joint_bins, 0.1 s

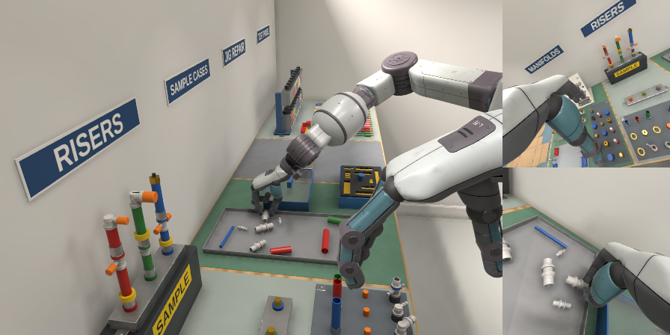R joints 124 60 -121 100 48 -47 74, 796 -393 25, 4 -1 -100, 98 -20 4, 2, tips 22 42 153, 24 74 155, 9 54 91. L joints 90 70 -20 119 78 -106 35, 584 419 445, 0 0 -100, -100 0 0, 119, tips 22 14 152, 30 -130 154, 6 -130 154. Torso joints 456. Base. Camera 723 761 714, 9 -91 -41, -100 -7 -6

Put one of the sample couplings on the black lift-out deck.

128 128 128 128 128 128 128 1 128 128 128 128 128 128 128 129 126 128 128 128 128 128 128 128 255 128 128 128 128 128 128 128 128 128 128 128 128 128
